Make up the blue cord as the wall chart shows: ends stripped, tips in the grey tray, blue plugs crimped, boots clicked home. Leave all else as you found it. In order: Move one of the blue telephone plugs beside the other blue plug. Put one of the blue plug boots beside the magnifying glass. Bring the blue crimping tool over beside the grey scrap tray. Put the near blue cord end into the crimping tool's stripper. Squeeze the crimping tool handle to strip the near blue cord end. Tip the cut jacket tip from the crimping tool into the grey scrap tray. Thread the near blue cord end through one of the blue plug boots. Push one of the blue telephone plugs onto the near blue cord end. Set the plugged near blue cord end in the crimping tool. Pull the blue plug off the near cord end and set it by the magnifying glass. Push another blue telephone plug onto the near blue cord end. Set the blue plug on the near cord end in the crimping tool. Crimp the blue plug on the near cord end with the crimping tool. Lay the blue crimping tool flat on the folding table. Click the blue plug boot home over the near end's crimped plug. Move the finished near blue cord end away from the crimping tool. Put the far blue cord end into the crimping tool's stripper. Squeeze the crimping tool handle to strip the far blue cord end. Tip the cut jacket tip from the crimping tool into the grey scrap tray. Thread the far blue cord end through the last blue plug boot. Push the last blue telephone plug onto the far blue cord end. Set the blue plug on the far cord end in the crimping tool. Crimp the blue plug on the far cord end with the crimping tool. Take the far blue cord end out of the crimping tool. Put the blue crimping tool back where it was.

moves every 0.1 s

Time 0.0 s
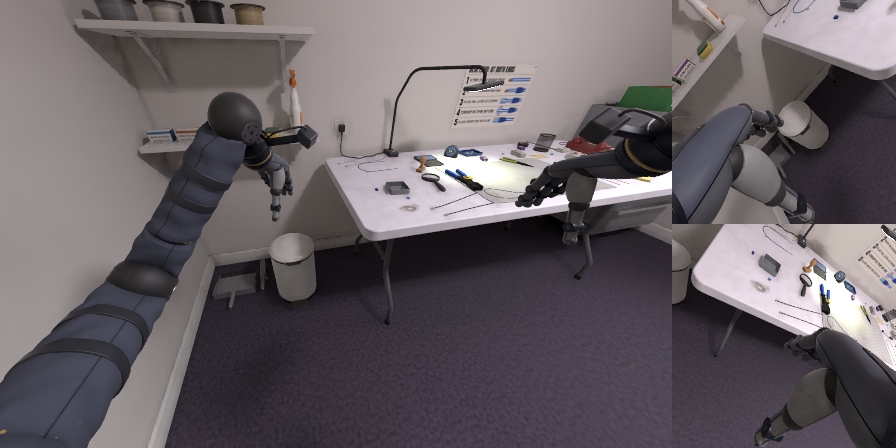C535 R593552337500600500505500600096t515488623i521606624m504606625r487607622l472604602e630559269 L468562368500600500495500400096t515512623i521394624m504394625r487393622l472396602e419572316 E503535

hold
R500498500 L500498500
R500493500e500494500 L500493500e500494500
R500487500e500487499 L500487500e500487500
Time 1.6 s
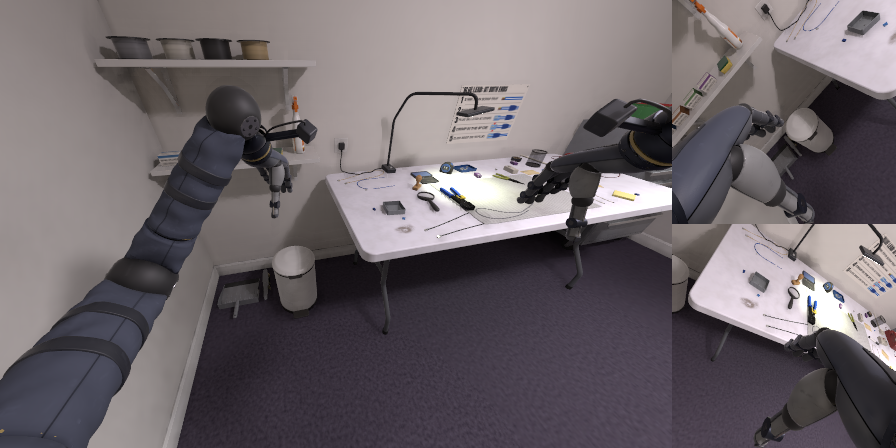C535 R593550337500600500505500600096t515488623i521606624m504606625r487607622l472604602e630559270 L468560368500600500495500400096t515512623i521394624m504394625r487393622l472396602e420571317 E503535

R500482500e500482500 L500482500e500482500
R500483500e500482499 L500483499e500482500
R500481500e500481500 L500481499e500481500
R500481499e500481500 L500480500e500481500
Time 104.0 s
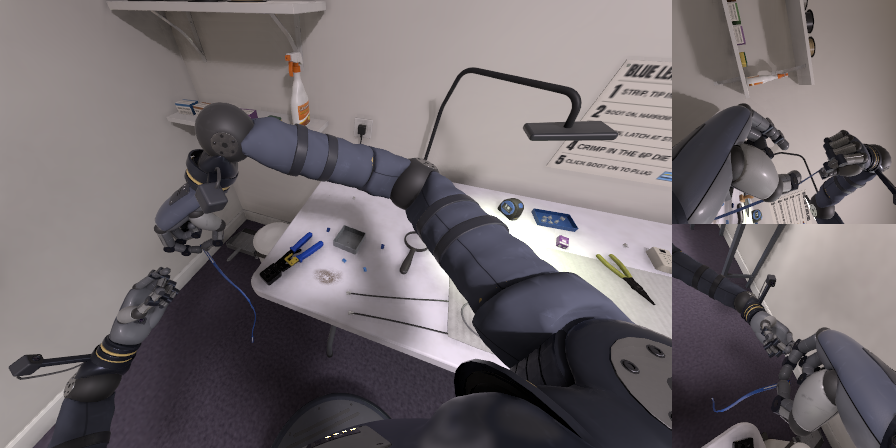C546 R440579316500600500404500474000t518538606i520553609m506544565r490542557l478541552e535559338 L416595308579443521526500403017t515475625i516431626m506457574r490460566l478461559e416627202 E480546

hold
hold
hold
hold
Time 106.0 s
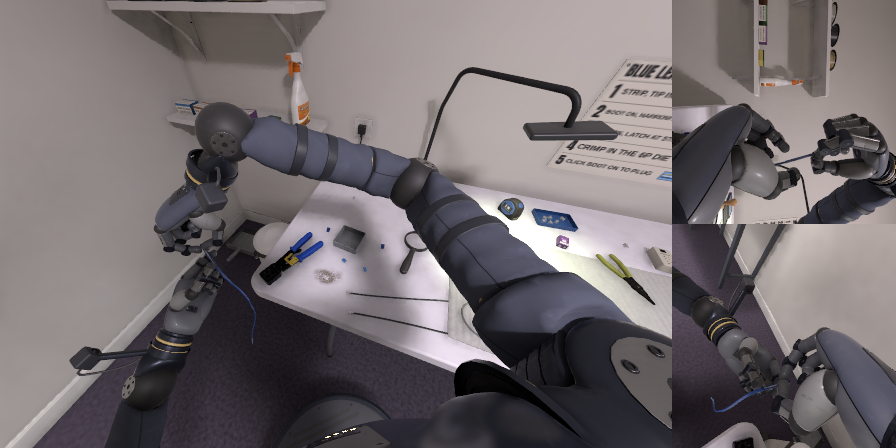C546 R440579316500600500404500474000t518538606i520553609m506544565r490542557l478541552e535559338 L440587315565435540536479409011t515472625i515435626m507457574r490460566l478461560e427628195 E480546

Lt500494500i501506500
Li501506500
Lt500495500i500506500
Lt500495500i500506500
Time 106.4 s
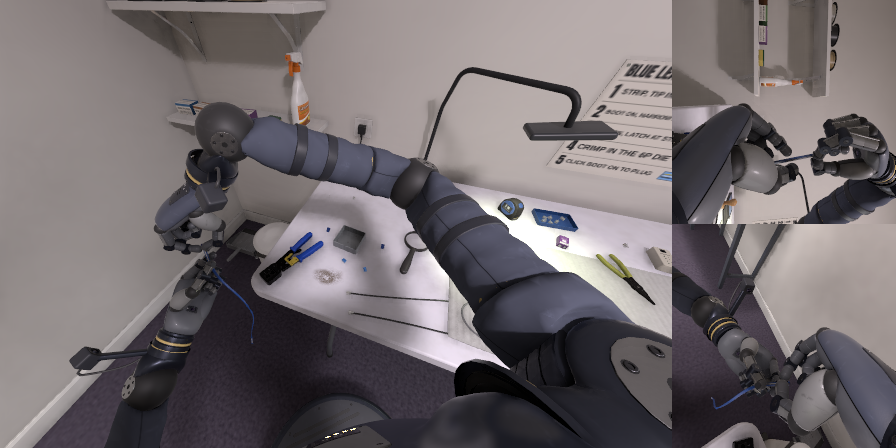C546 R440579316500600500404500474000t519537607i519552608m506544565r490542557l478541552e535559338 L440587315565435540536479409001t515465625i516442626m507457574r490460566l478461560e427628195 E480546

Lt500495500i501506500
Lt500495500i501506499
Lt500495500i501506499
Lt500496499i500504499
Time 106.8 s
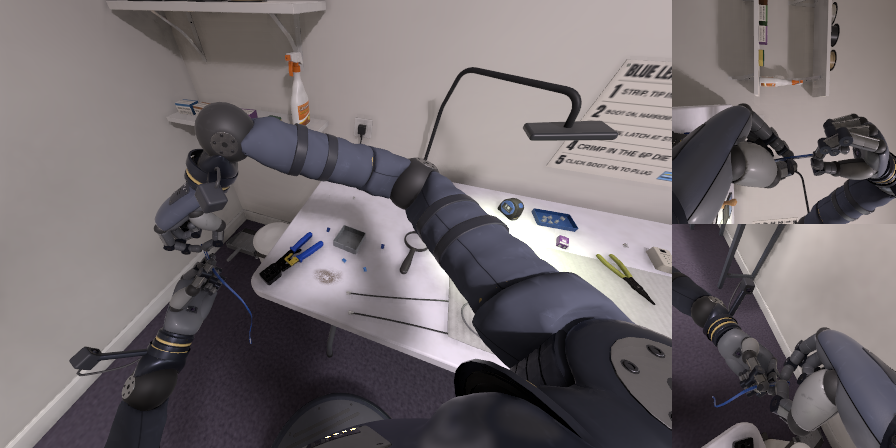C546 R440579316500600500404500474000t519537607i519552608m506544565r490542557l478541552e535559338 L440587315565435540536479409000t515461625i517447626m506457574r490460566l478461560e427628195 E480546

Lt501491497i501509497m500500498r500500498l501500499
Lt502485494i503515494m500500497r500500497l501500497
Lt502483494i503516494m500500497r500500497
Lt501487495i502513495m500500497r500500497l501500497
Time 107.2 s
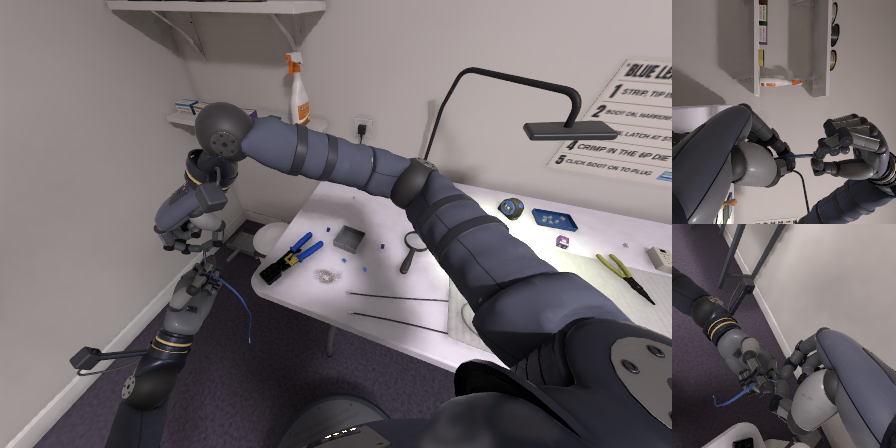C546 R440579316500600500404500474000t520537607i519552607m506544565r490542557l478541552e535559338 L440587315565435540536479409000t514456624i519451625m506456572r490460563l479461557e427628195 E480546

Rt499505498i501496499 Lt502494498i499506497m500500497r500500497
Rt498503499 Lt503494499m500500497r500500497l500500498
Lm500500497r500500497l500500498
Rt499504498i500497498 Li501505498m500500497r500499498l500499498
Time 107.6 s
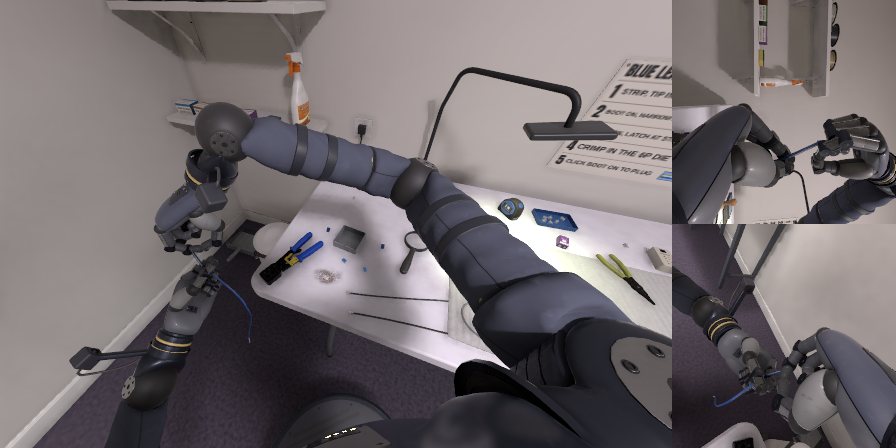C546 R440579316500600500404500474000t518539606i520550607m506544565r490542557l478541552e535559338 L440587315565435540536479409000t511460625i517453624m507456568r490460560l479461554e427628195 E480546

Lt505489497
Li501506498m500499498l500499499
Ri500497499 Lr499499499
hold
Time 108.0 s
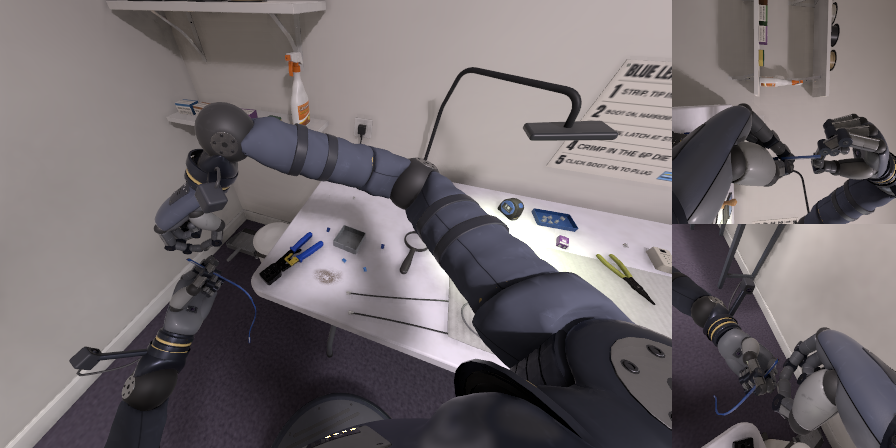C546 R440579316500600500404500474000t518539606i520550607m506544565r490542557l478541552e535559338 L440587315565435540536479409000t511459625i517452625m507456565r490459559l479460553e427628195 E480546

Lt505488497i501508497r500499499l500499500
Lt505487496i501509496m500500499r500499499l500499499
Lt506486496i502511496r500499498
Lt505496499i500501500
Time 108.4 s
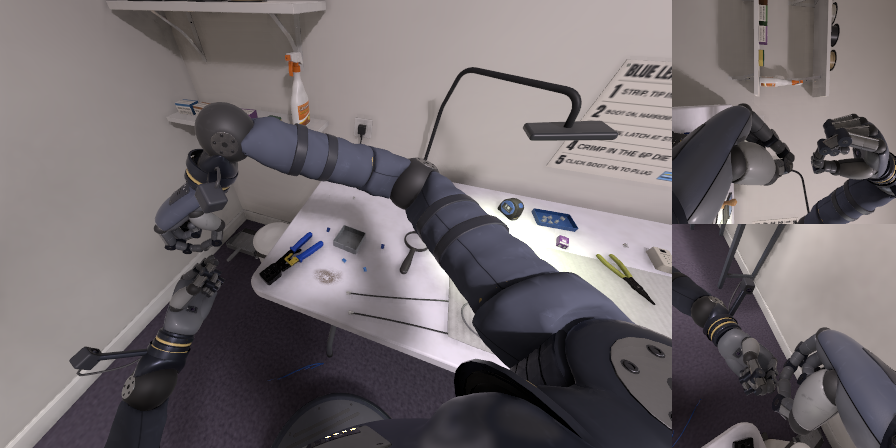C546 R440579316500600500404500474000t518539606i519550607m506544565r490542557l478541552e535559338 L440587315565435540536479409000t510458624i517451625m507455564r490458557l478459552e427628195 E480546

Lt506489497i502508497r500499500
Lt505494499i500504499m500500502r500500502l501501502
Lt504499500i499499500m500501505r500501504l501502504 E503503
Lm500501507r500502506l501502505 E521521
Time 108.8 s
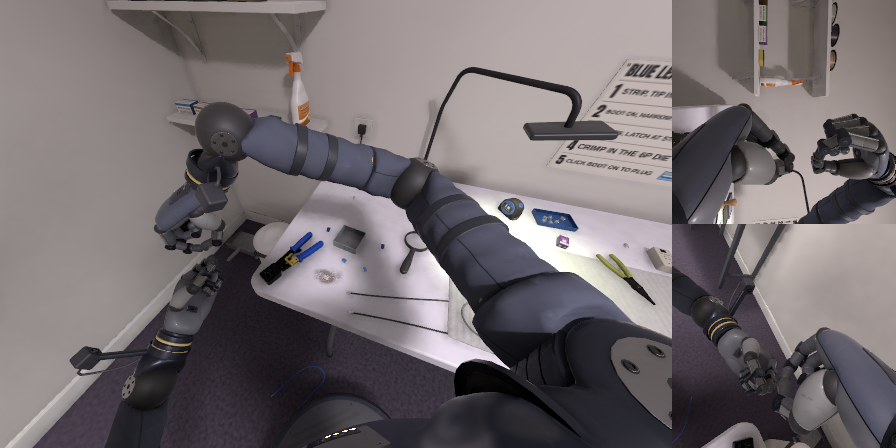C546 R440579316500600500403500474000t518539606i519550607m506544565r490542557l478541552e535559338 L440587315565435540535479409000t510459625i517451625m507456566r490458559l479460554e426628195 E480546

Lm500501506r500501505l500501504 E548548
Lm500500504r500501504l500500503 E571571
Ll500500502 E574575
Lm500500502r500500502 E555555
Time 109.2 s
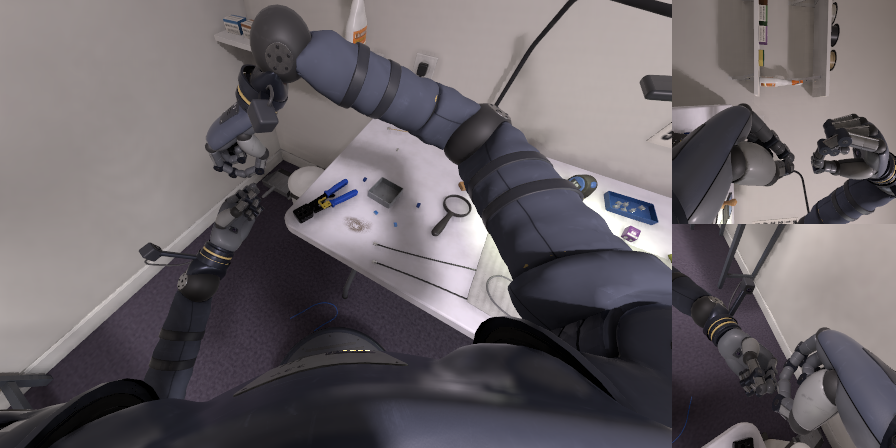C560 R462575332500600499400500498000t518539606i519550607m506544565r490542557l478541552e560556330 L462583330573435523512479403000t511460625i517451625m507457573r490460565l479461558e419625218 E494560

Ll500500501
hold
hold
hold
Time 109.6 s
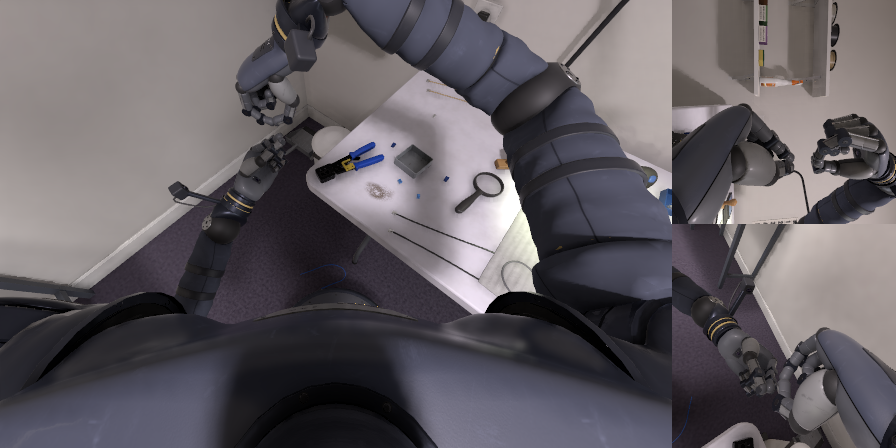C566 R472574337500600499400500508000t518539606i519550607m506544565r490542557l478541552e569554326 L472582336575435516502479402000t511460625i517451625m507457574r490459566l479461559e418623228 E500566

hold
hold
hold
hold
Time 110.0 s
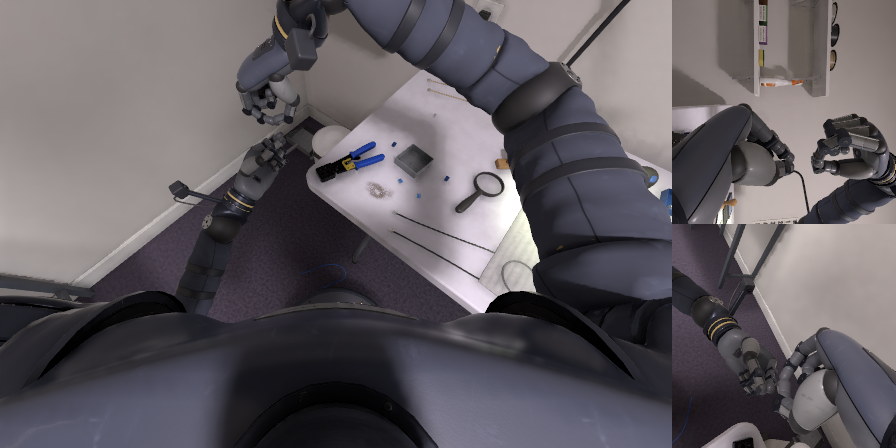C566 R472574337500600499400500509000t518539606i519550607m506544565r490542557l478541552e569554326 L472582336575435516502479402000t511460625i517451625m507457574r490459566l479461559e418623228 E500566

hold
hold
hold
hold
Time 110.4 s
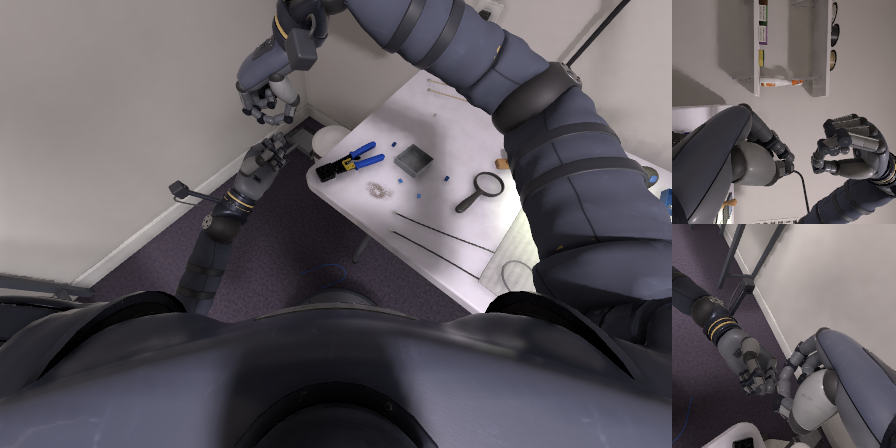C566 R472574337500600499400500509000t518539606i519550607m506544565r490542557l478541552e569554326 L472582336575435516502479402000t511460625i517450625m507457574r490459566l479461559e418623228 E500566

hold
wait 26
B496500497
B487500488
B476501477
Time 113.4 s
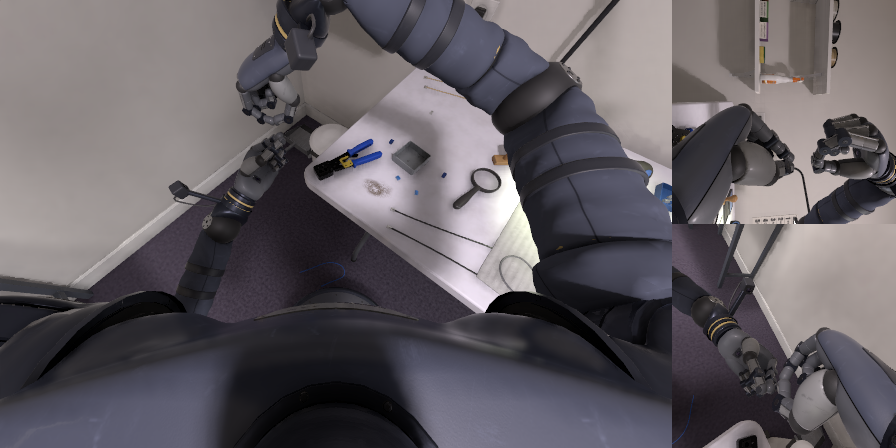C566 R472574337500600499400500509000t518539606i519550607m506544565r490542557l478541552e568554326 L472582336575435516502478402000t511460625i517450625m507457574r490459566l479461559e418623228 E500566

B464501467
R502498497 L502498497 B454502460
B447502452
B441503446
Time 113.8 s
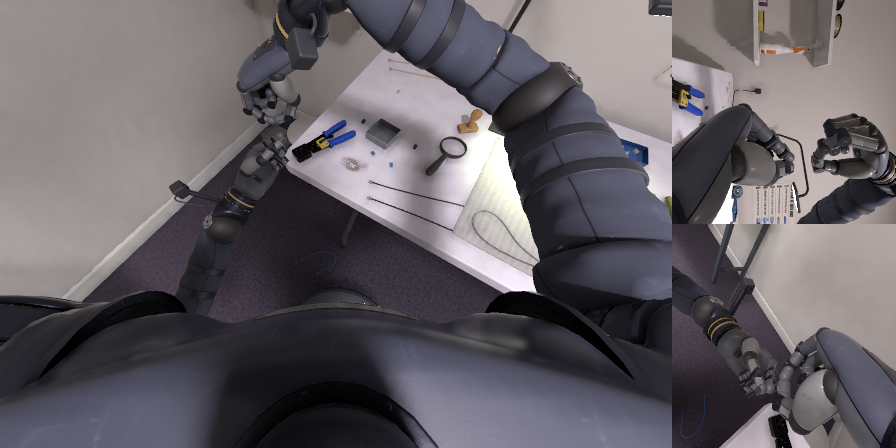C566 R472574337500600499400500509000t518539606i519550607m506544565r490542557l478541552e567554330 L472582336575435516502479402000t511460625i517450625m507457574r490459566l479461559e418624230 E500566

R500500499 B437503443
B435504441
L500499499 B436504442
R500500500 B438503445
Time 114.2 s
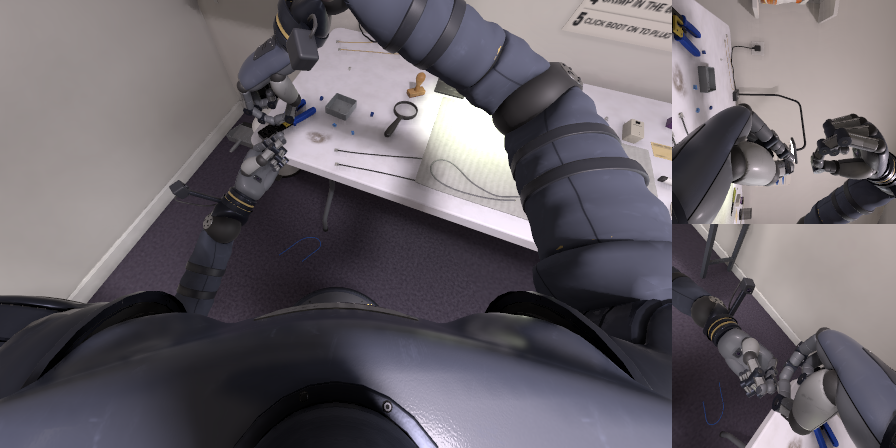C566 R472574337500600500400500509000t518539606i519550607m506544565r490542557l478541552e567554331 L472582336575435516502479402000t511460625i517450625m507457574r490459566l479461559e417624231 E500566

B443503451
B450502455
B460502464
R499501502 B470501473
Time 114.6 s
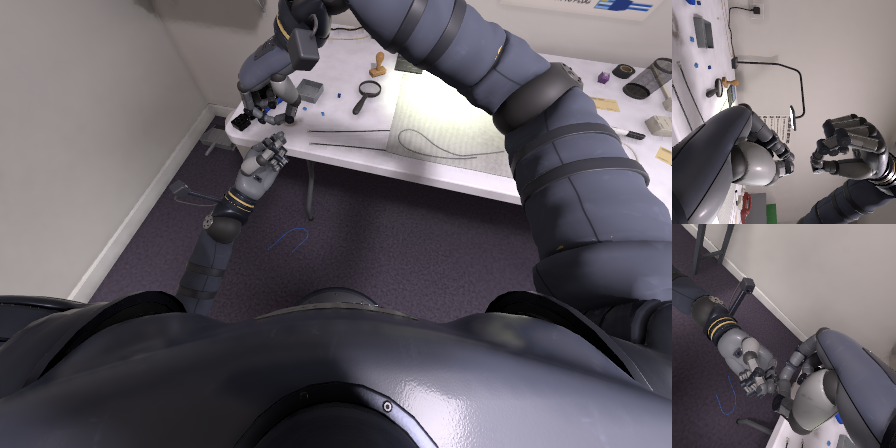C566 R472574337500600500400500509000t518539606i519550607m506544565r490542557l478541552e568555329 L472581336575435516502479402000t511460625i517450625m507457574r490459566l479461559e418624230 E500566

L499502502 B481501484
R498501502 L498502502 B492500494
L498501502
R499501502
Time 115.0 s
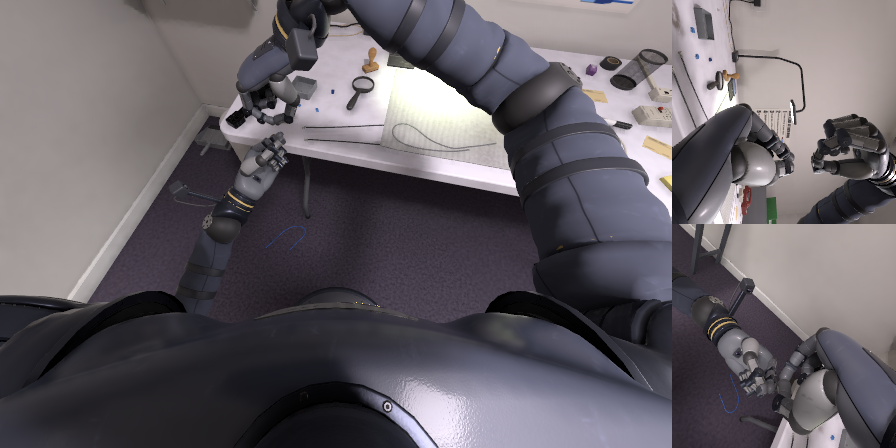C566 R472574337500600499400500509000t518539606i519550607m506544565r490542557l478541552e569554325 L472582336575435516502479402000t511460625i517450625m507457574r490459566l479461559e418623228 E500566

Lt504497499
Lt504496499
Lt504495499i500501500
Lt504494499i500503499
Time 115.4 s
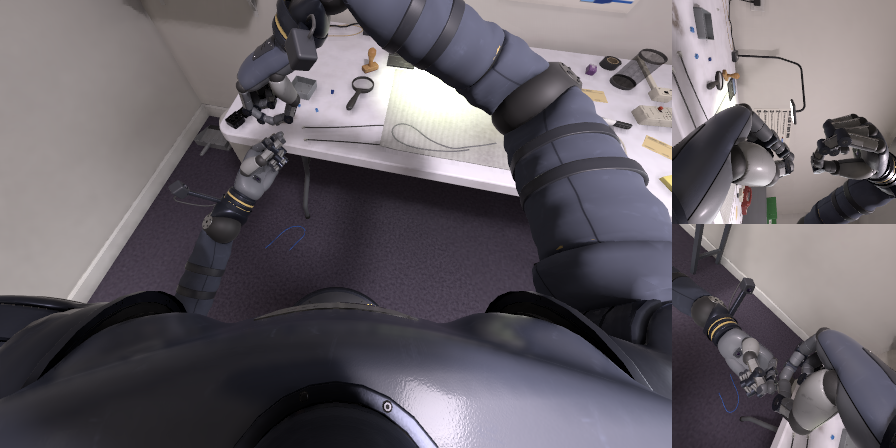C566 R472574337500600500400500509000t518539606i519550607m506544565r490542557l478541552e569554326 L472582336575435516502479402000t511459625i517449625m507457574r490459566l479461559e418623229 E500566

Lt505488497i502509497m500500498r500500498l500500498
Lt505486495i502512495m500500497r500500497l501500497
Lt505489496i502510496m500500497r500500497
Lm500500497r500500497l501500498
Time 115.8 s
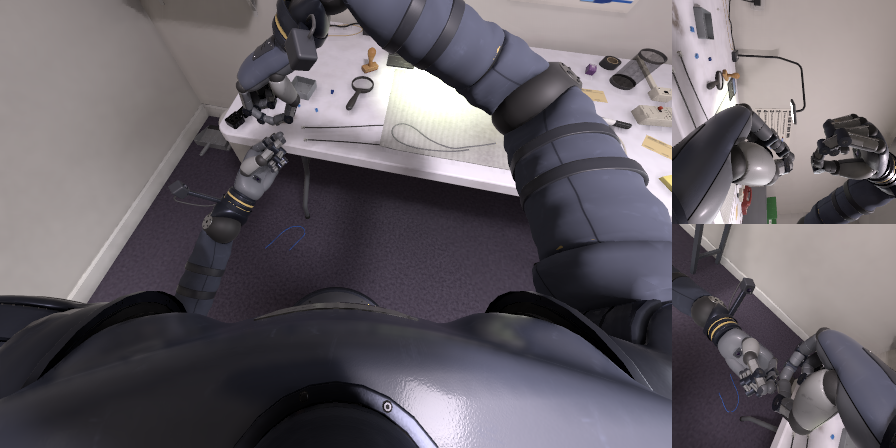C566 R472574337500600499400500509000t518539606i519550607m506544565r490542557l478541552e569554326 L472582336575435516502479402000t511457624i518450625m507457570r490460562l479461556e418623228 E500566

Lt506485495i502514495m500500497r500500497l500500498
Lm500500497r500500497l500500498 E507500
Lt506485495m500500497r500500497l500499498 E529500
Lt506488496i502510496m500500497l500499498 E561500
Lt506493498i501505498m500499498r500499499 E589500
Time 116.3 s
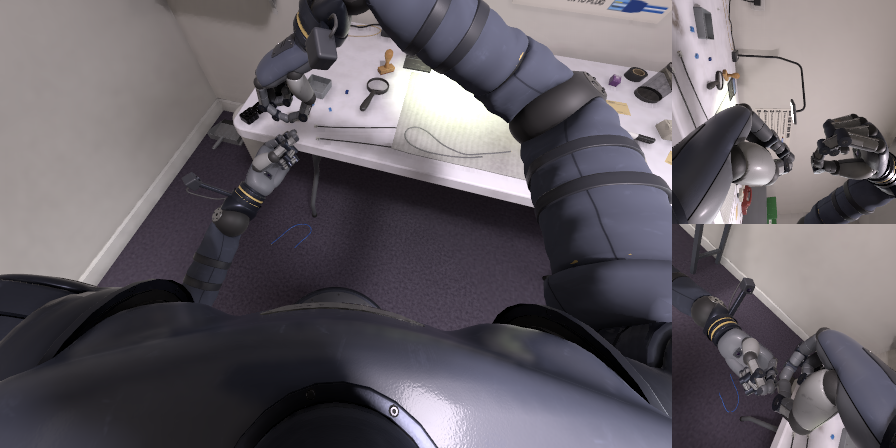C566 R482574340500600499402500519000t518539606i519550607m506544565r490542557l478541552e578554318 L482582338576435508492479403000t510457624i517451625m507457566r490460559l479460553e417623237 E506566

Lt506489496i502510496m500499500 E600500
Lt506486495i502513495m500499500r499499500l500499500 E590500
Lt506485495i502514494m500500499r499499499l500499499 E562500
Lt506487496i501512495m500500498r500499498
